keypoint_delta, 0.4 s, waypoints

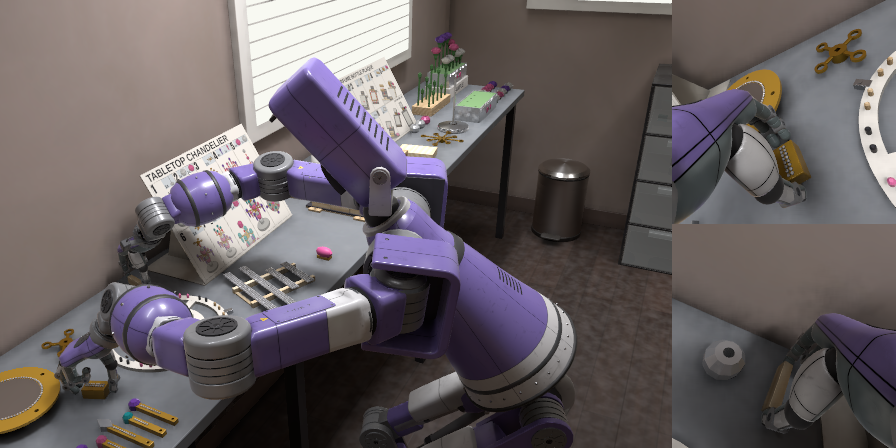R -506 808 1347, 0 100 0, -75 0 66, 37, tips 15 11 124, 15 82 126, 6 44 64, -10 42 58. L -479 804 959, 0 100 1, 100 0 -8, 55, tips 15 -12 125, 24 -82 126, 7 -81 126, -10 -40 63. Base. Camera 827, -1 45 89, 100 3 0

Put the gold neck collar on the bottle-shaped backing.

R500500500488500510512500490t501508500i500492499m500500500r500499501 L500503500504499499495499501t500501500i500499500m500498500r500500502
